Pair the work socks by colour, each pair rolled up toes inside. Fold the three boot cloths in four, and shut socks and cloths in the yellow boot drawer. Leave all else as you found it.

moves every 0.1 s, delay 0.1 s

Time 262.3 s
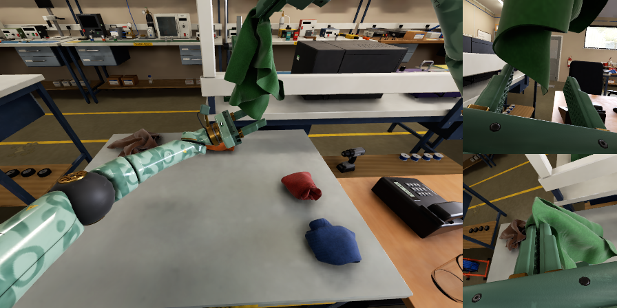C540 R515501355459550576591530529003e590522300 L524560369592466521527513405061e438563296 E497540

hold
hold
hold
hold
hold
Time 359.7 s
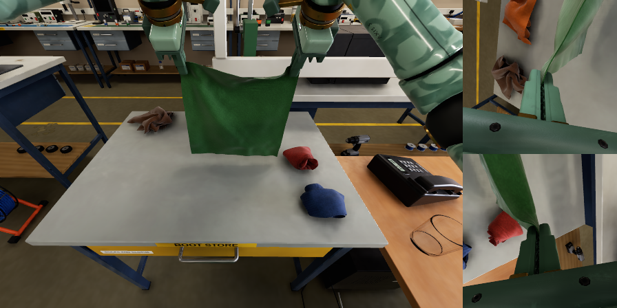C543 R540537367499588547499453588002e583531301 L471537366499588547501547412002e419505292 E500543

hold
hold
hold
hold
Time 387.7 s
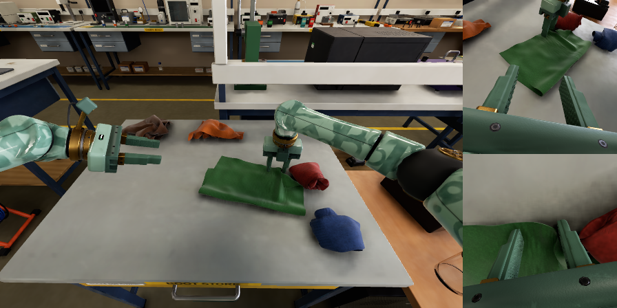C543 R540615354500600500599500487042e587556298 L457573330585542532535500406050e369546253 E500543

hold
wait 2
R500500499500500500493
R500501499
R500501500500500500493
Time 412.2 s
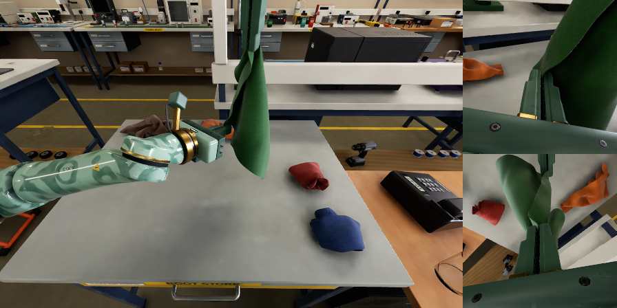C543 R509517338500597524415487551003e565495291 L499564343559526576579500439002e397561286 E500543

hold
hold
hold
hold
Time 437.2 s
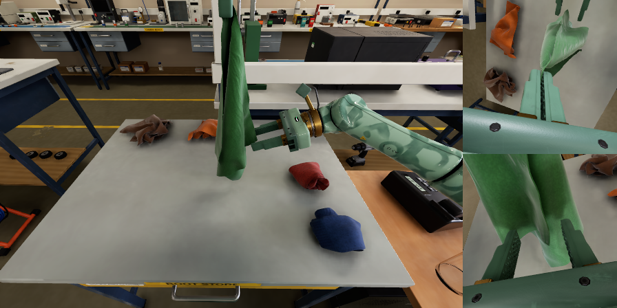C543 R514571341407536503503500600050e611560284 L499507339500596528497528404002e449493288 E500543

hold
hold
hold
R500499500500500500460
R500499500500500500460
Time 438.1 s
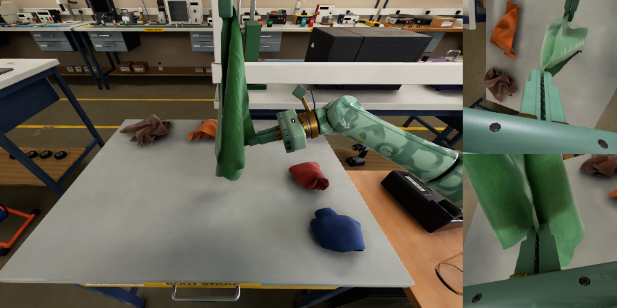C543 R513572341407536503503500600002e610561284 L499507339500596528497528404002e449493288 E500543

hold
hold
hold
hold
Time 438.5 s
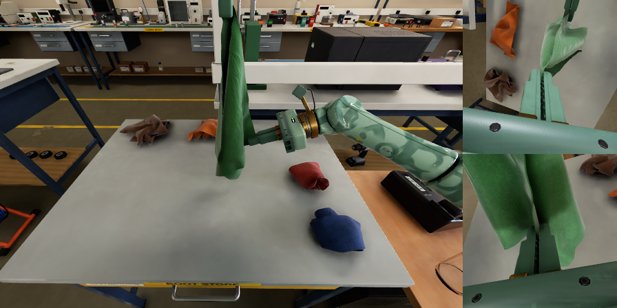C543 R513572341407536503503500600002e610561284 L499507339500596528497528404002e449493288 E500543

hold
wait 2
R503497498501500497500 L496500498
R508493496502501493500 L492502496
R511489493502501490500 L487504494
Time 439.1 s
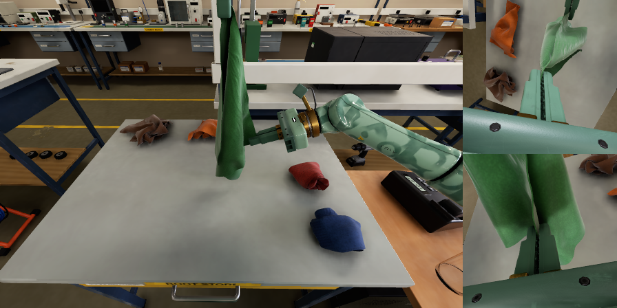C543 R514571341408539504503499600002e610560284 L498507338500596528497528404002e448493288 E500543

R513488492502501488500 L485506493e475498499
R513487492503501487500 L484507494e475496497
R514486492503502487500 L485507494
R514486492503502486500 L485507493
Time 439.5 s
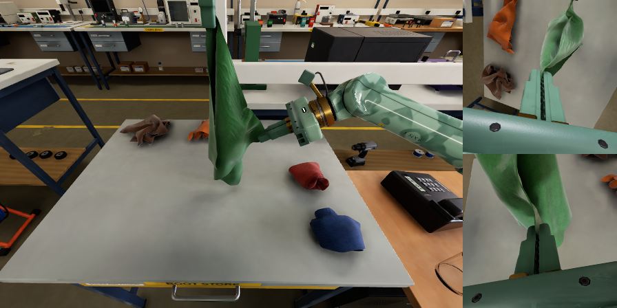C543 R519566338416554508505494600002e615551283 L492510336500596528497528404002e439493288 E500543

R513487492503501486500 L486508493
R512486492503501487500 L486509493
R512486492503502487500 L487509493
R513487492502502486500 L488509493500500500500
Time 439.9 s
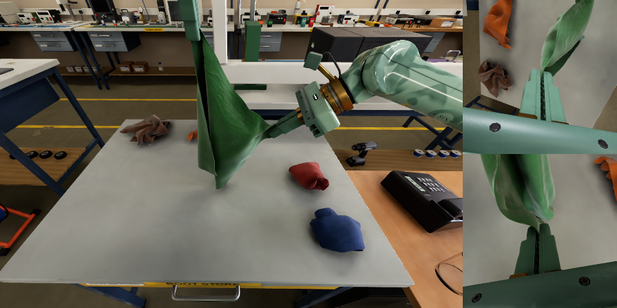C543 R525560335429569513506488599002e617541282 L486514333500596528497528404002e429494288 E500543

R513487492502501486500 L488510493
R512486492503501487500 L488511493500499500500
R511486492503502487500 L488511492
R511486492503502487500 L489511492
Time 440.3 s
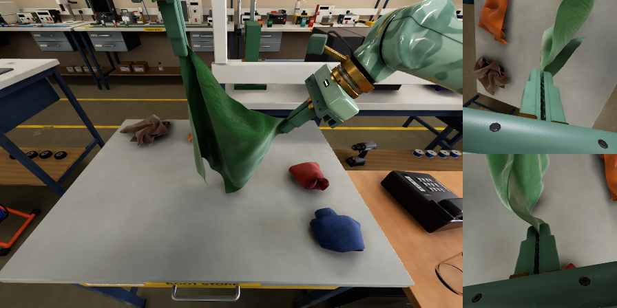C543 R531554331446582518506482598002e617529281 L480520330500596529498529404002e420497288 E500543

R510486492503501486500 L490512493501500500500
R509486492502501486500e494474499 L490513493501499499500
R508486492502502487500 L490513493
R506486492503502487500 L491512493
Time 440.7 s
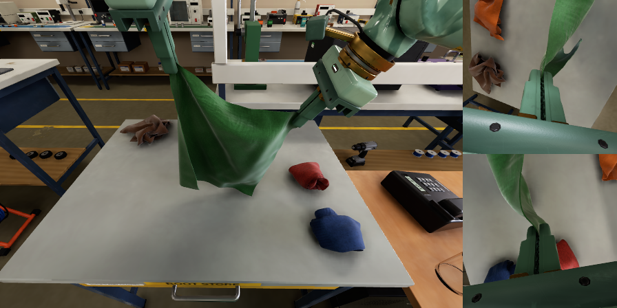C543 R535548328464591523505477597002e615519280 L475526327500595530499530405002e413501288 E500543

R505486493503502486500 L492512493
R505485493503502486500 L492512493500499500500
R505485492503502487500 L492513494501499500500
R504485492502501487500 L493513494
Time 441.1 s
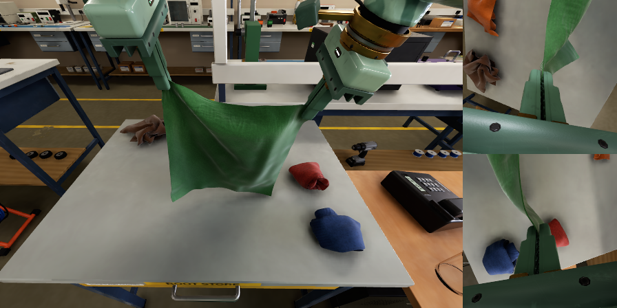C543 R537542325482594528503472596002e611511280 L472530325500595530500530405002e409503287 E500543

R504486493502501487500 L493513494
R503488495502501490500 L494510495
R502491496502501493500 L496507496
R501495497501501496500 L499503498500499500500
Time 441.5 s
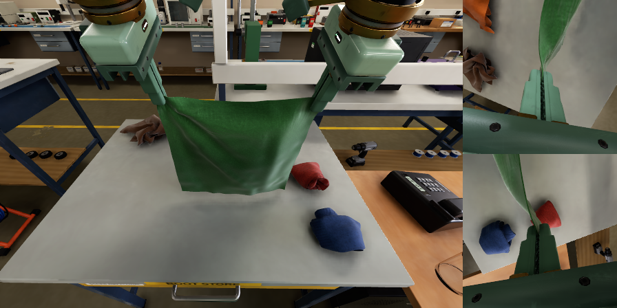C543 R539537323498595531500469595002e606502279 L470536323500595531500531405002e405507286 E500543

hold
hold
L500499499
hold
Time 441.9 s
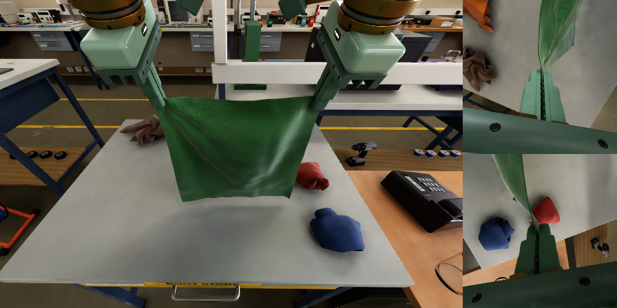C543 R539536322500595531500469595002e605500279 L470536322500595531501531405002e404507286 E500543

hold
hold
hold
hold
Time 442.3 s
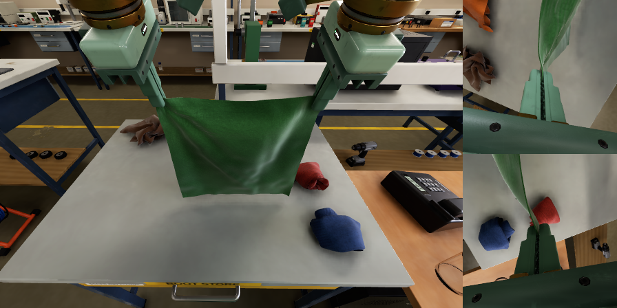C543 R539536322500595531500469595002e605500279 L470536322500595531501531405002e404507286 E500543

hold
hold
hold
hold
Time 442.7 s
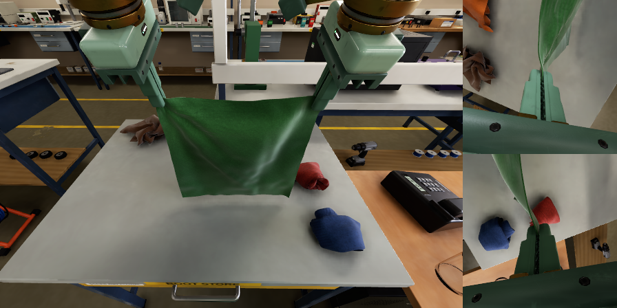C543 R539536322500595531500469595002e605500279 L470536322500595531501531405002e404507286 E500543

hold
hold
hold
hold
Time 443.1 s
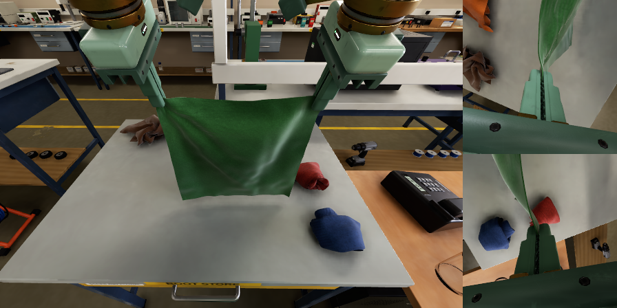C543 R539536322500595531500469595002e605500279 L470536322500595531501531405002e404507286 E500543

hold
hold
hold
R501504503 L500504503
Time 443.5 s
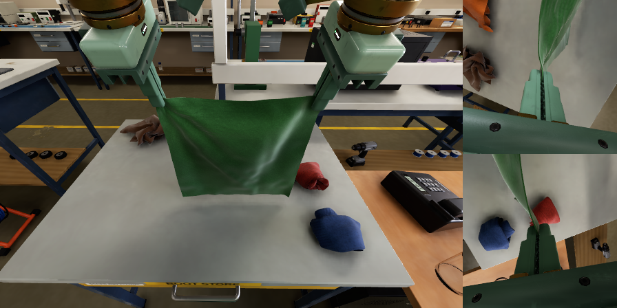C543 R539536322500595531500469595002e605500279 L470536322500595531501531405002e404507286 E500543

R501510508 L500510507
R501515513 L499515512
R500518515 L499518516501500500500e502519510
R500519516 L500518517e502522509
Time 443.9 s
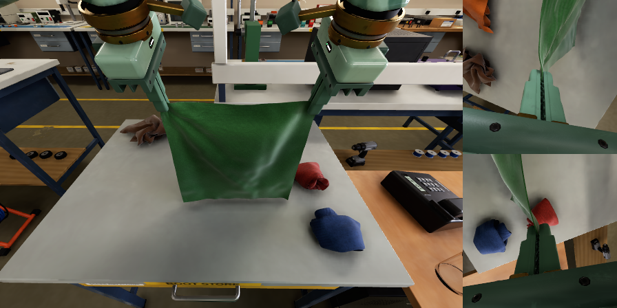C543 R539541327500595531500469595002e605502281 L469541326500595530501530405002e404511288 E500543

R500519518 L500518517
R500518518 L500518518501500500500
R500517518502500500500 L500518519
R500517518 L500517519502501500500
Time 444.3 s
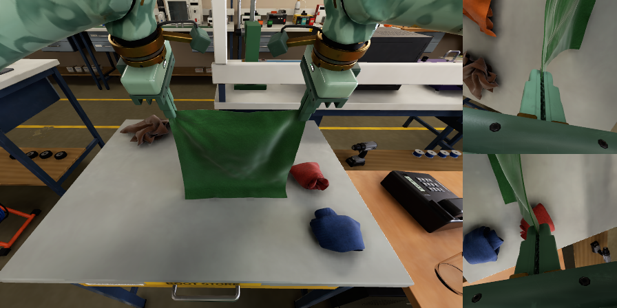C543 R539550335500595531500469595002e603509286 L469550334500595531501531405002e405519292 E500543

R500517518 L500517518
R500517518502500500500 L500517518
R500517518 L500517518501500500500
R500518518 L500517518502500500500
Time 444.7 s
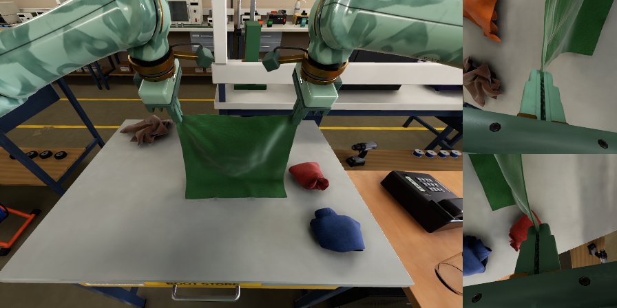C543 R539559344500594533500467594002e601516290 L469559344500595533500533405002e408529295 E500543

R499518518502499500500 L500518518
R500517518 L500518518502500500500
R500517518502500501500 L500518518
R500518518 L500518518502500500500
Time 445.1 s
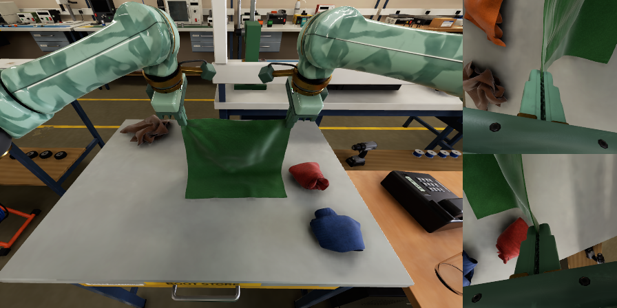C543 R539566351500594534499466594002e600521293 L469566351500594534500534406002e409534297 E500543

R500519518502500500500 L500518518
R500518517 L500518518502500500500e508519503
R500518517502500500500 L500518517
R500518517 L500518517502500500500
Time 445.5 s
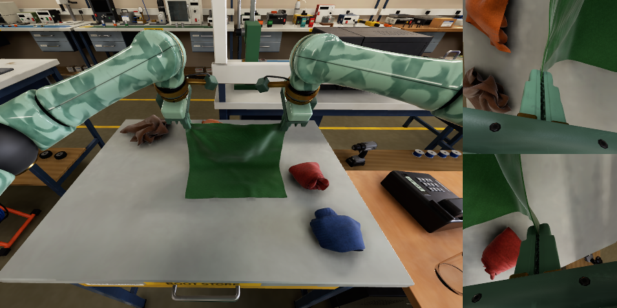C543 R539575360500593536499464593002e596529296 L469575360500593536500536407002e414543298 E500543

R500517517502500500500 L501517517
R499513514 L501513514502500500500
R500509509 L500509509
R500504504 L500504503
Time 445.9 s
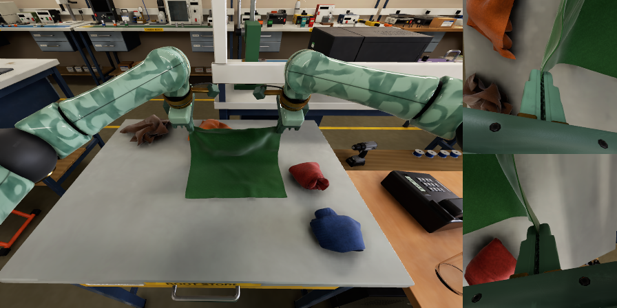C543 R539582367500593537499463593002e593533298 L469581366500593538500538407002e417548299 E500543

hold
L500499499
hold
hold
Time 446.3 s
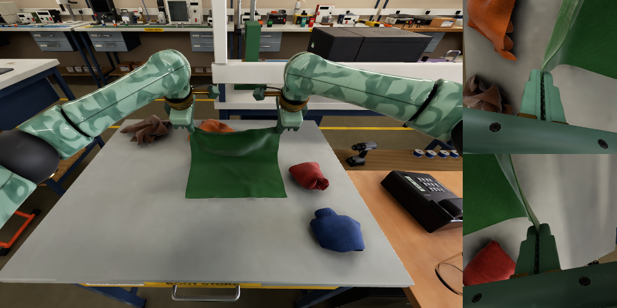C543 R539582367500593537499463593002e593534298 L469582367500593538500538407002e417548299 E500543

hold
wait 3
R500500494501500500500 L500501495501500500500
R500502488503500500500 L500502489502500500500
R501504483504500500500 L500504482503500500500
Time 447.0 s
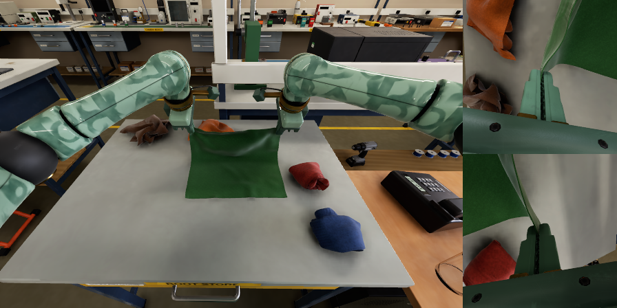C543 R539582365500592539499461592002e595534297 L469582364500592539500539408002e415549298 E500543

R501506480504500500500 L500506478504500500500
R501508479504500500500 L500508478504500500500
R500510479504500500500 L500510478504500500500
R500511480504500500500 L500511480504500500500
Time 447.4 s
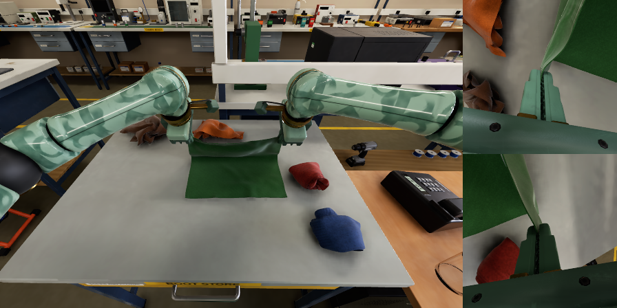C543 R539585357500589545500455589002e600535295 L469585356500590544500544410002e410551296 E500543

R501512480505500500500 L501512481505500500500
R501513481505500500500 L501513481505500499500
R500515482505500500500 L500515482505500500500
R500516483505500500500 L500516483505500500500
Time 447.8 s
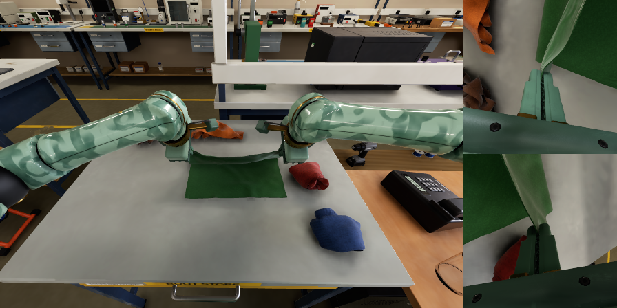C543 R540592348500585552500448585002e606539291 L470592347500586552500552414002e403557291 E500543

R500516484505500500500 L500517484505499500500
R500517485504500500500 L501517485505500500500
R500518485505500500500 L501517486505500500500
R500518485505500500500 L500517486505500500500
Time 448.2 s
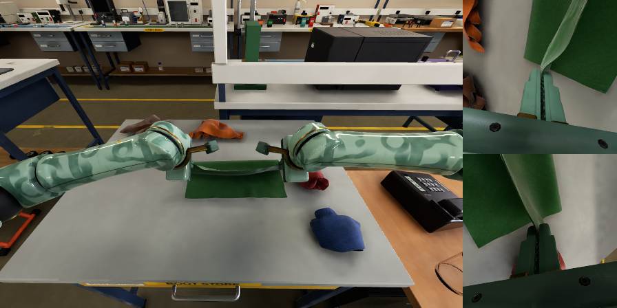C543 R540599342500581558500442581002e609544289 L470599341500581558501558419002e401562288 E500543

R501518485506500500500 L500518485506500500500
R501518486506500500500 L501518485506500500500
R500518487506500500500e501512497 L501517487505500500500
R500514490504500500500 L500514490504500500500
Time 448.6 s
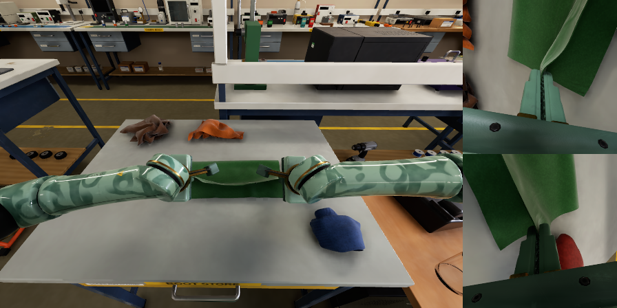C543 R540607336500577564500436577002e610549288 L470606335500577564501564423002e400567285 E500543

R500509493503500500500 L500510493503500500500
R500504496 L500505496
L500501499501500500500
hold
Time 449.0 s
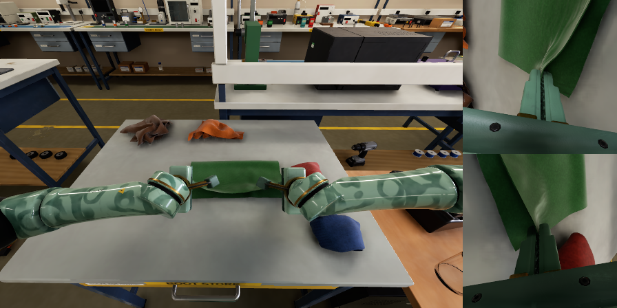C543 R540610334500574567500433574002e610552287 L470610333500575567501567425002e399571283 E500543

hold
hold
R500500497501500500500 L500500498501500501500
R500500495502500500500 L500500495502500501500
R500500494503500500500 L500500494503500500500
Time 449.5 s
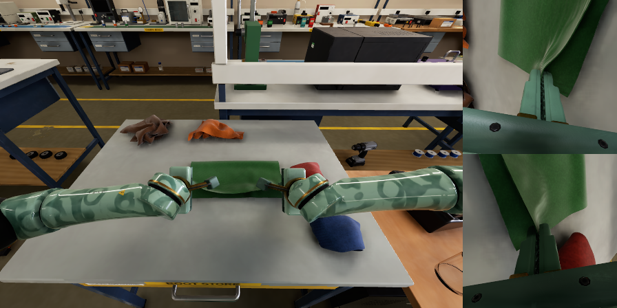C543 R540610333500573568500432573002e610553287 L470610332499574568500568426002e399572282 E500543

R500500495 L500500494503500500500
R500500497
hold
R500499499
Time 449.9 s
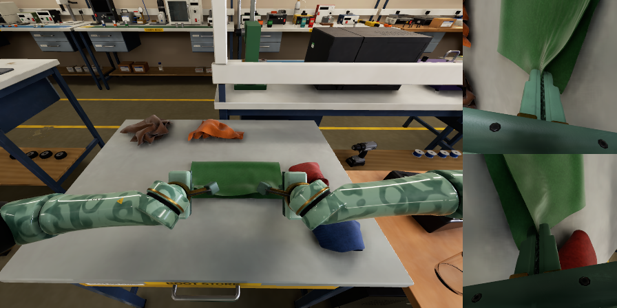C543 R540611332500572569500431572002e610554286 L470611331499572570500570428002e399573282 E500543

hold
R500499499501500500518 L500499499500500500518
hold
hold
R500500500
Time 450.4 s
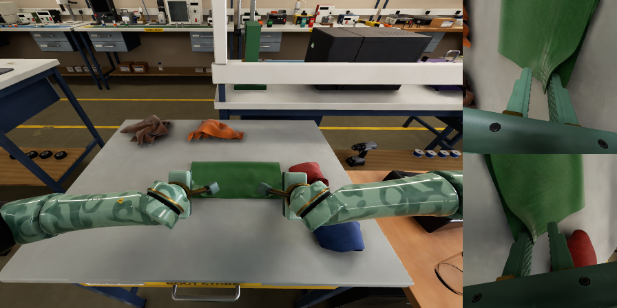C543 R540611332500572570500430572020e610554286 L470610331499572570500570428020e399573282 E500543

hold
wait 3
R500497492 L500497492
R500493485499500500500 L500494485
R500486480497500500500 L500487480498500500500
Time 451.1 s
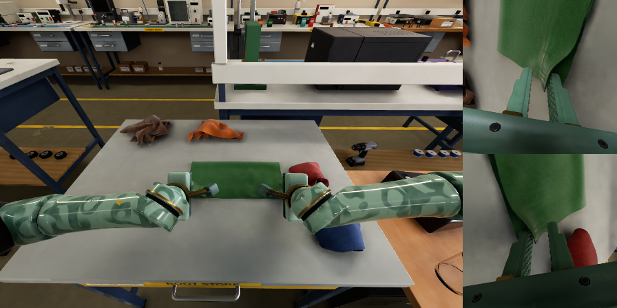C543 R540609329500572569500431572020e611554286 L470609327500572570500570428020e398573281 E500543

R500479478496500499500 L500481479496500500500
R500474482493500499500 L500475484493500500500
R500473487490501500500 L500472489490500500500
R500477493489505503500 L499475494490500500500
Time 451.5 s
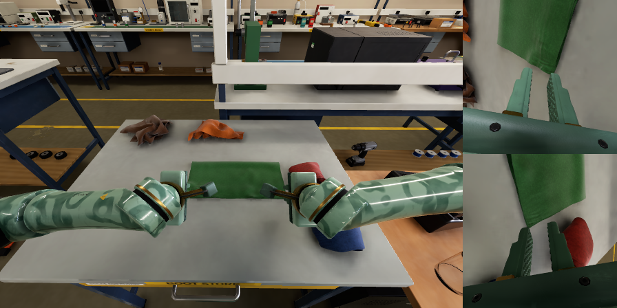C543 R540599321500579562500438579020e612547286 L470599320500578562500562422020e399568284 E500543

R499485498491510505500 L498481498493500500500
R497489502492513506500 L496485500495500500500
R495490504492513506500 L494487500496500501500
R494491506493513506500 L491488500496500500500
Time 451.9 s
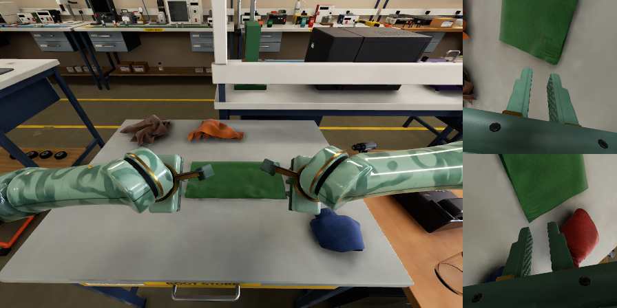C543 R539594321502585552516448584020e610542288 L469593320500583556500556417020e398562286 E500543

R492492508493514506500 L490489500496500500500
R491494509493514506500 L488490500496500500500
R490494510493514506500 L487491501496500500500
R489495511493514506500 L487492501497500500500
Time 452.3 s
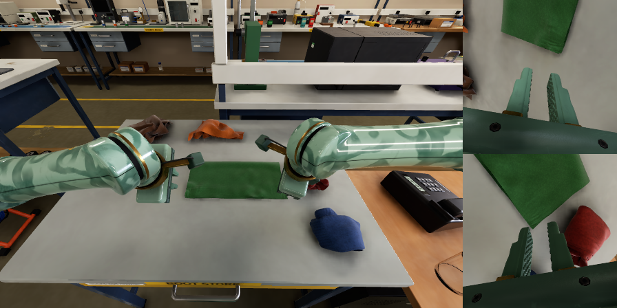C543 R536592325504591542538460584020e606537291 L464589320500586551500551414020e395557285 E500543

R488495511494514506500 L486492501497499500500
R488497511494513506500 L486493501496500500500
R488498511493513507500 L487493501496500500500
R488498510493514507500 L487493501496500500500
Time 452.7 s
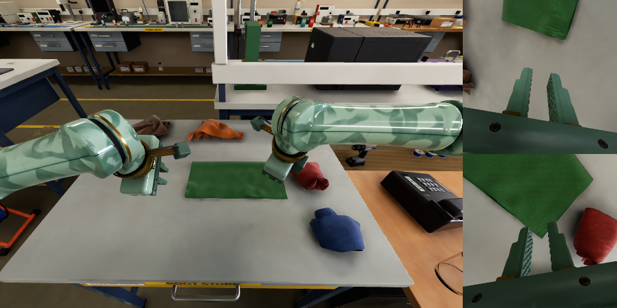C543 R530590330502595530560475576020e599535296 L457585321500589545500545411020e389554281 E500543

R488499509494514506500 L488493501497500500500
R488499508495514504500 L489493501498500500500
R489500508495515503500 L489493501498500500500
R490501509496516502500 L489493501498500500500
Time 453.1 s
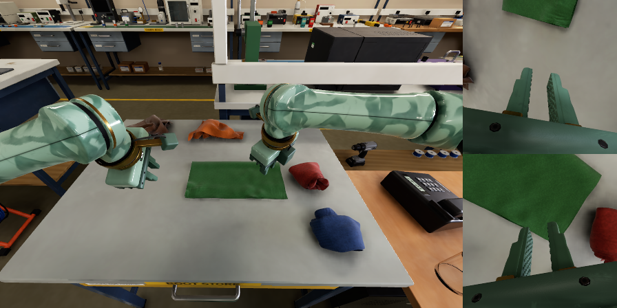C543 R525590334501598520577486562020e592533298 L452582321500591542500542409020e385551279 E500543

R489502508496516502500 L490493501498500500500
R488503508496516502500 L490493501498500500500
R488503508496516502500 L489494501
R487504508496515502500 L489494501498500501500
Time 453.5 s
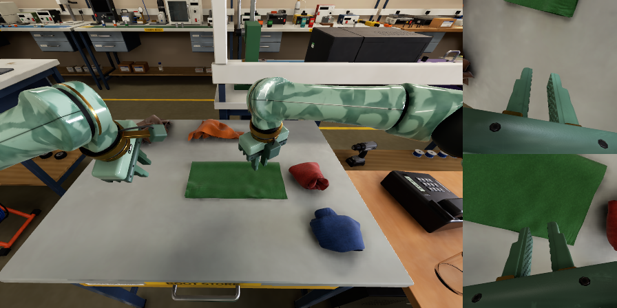C543 R520591338503599514589491545020e586533301 L448580322500592539500539408020e383549277 E500543

R486505508496515502500 L489494501
R486506508495516502500 L490494501498500500500
R486506508496516502500 L490495501
R486507507496515502500 L489495502498500500500
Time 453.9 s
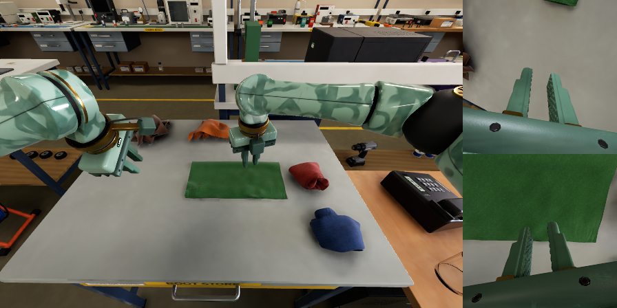C543 R513594342502600505598497520020e575533303 L443577323500593537500537407020e381547274 E500543

R486508507496515502500 L490496502
R488507506497512502500 L492497501499500500500
R492504504498508501500 L494498500
R496501502499504501500 L497498500
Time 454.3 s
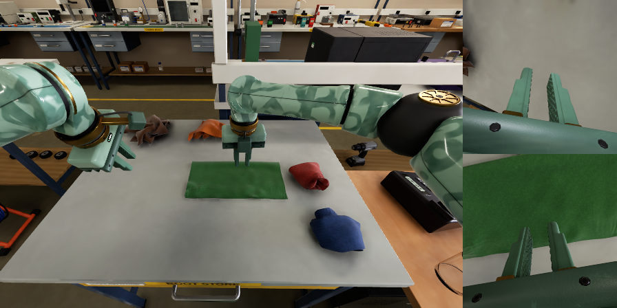C543 R509597344501600500600499503020e569535304 L440576323500594535500535406020e379547272 E500543

R499500500
hold
R500500499501500500500
hold
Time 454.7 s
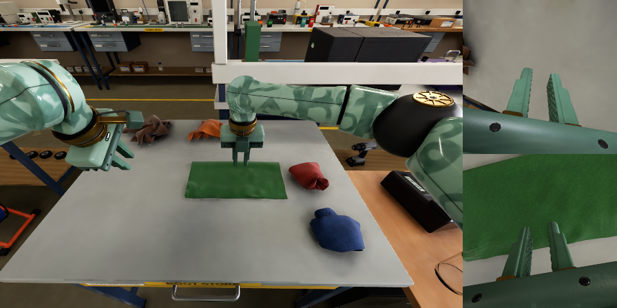C543 R508597344500600500600500501020e568535304 L439576324500594535500535406020e379547272 E500543

R500499500
R500500500500500500536
R498503500
R497508499
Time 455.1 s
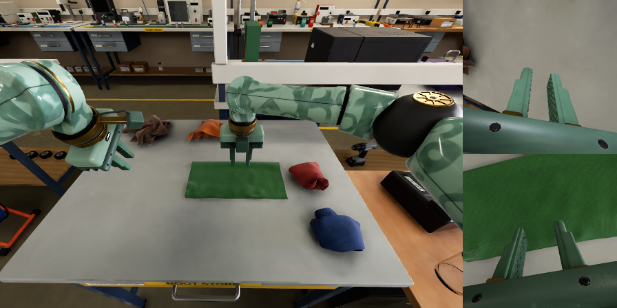C543 R507598345500600500600500501056e567536304 L439576324500594535500535406020e379547272 E500543

R495513499
R494516500
R496517500
R498518499
